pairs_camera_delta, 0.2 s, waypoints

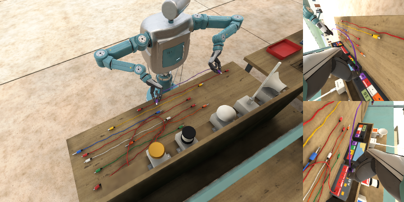R 35 -6 1012, 1 100 5, 100 -1 -8, 3, tips 14 33 125, 16 57 126, 7 45 63. L 477 -216 1123, 50 86 9, 86 -50 9, 2, tips 16 -35 124, 16 -59 125, 7 -45 63. Base. Camera 995, -7 -58 -81

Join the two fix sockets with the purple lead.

R: grip=-3 thumb thumb_x=+3 thumb_y=+18 thumb_z=-6 index index_x=+3 index_y=-17 index_z=-7 middle middle_x=+0 middle_y=+0 middle_z=+0 | L: position x=-1 y=+0 z=+1 grip=-2 thumb thumb_x=+1 thumb_y=-14 thumb_z=-5 index index_x=+2 index_y=+14 index_z=-5 middle middle_x=+0 middle_y=+0 middle_z=+0 | base forward=+26 left=+117 turn_left=+0.0
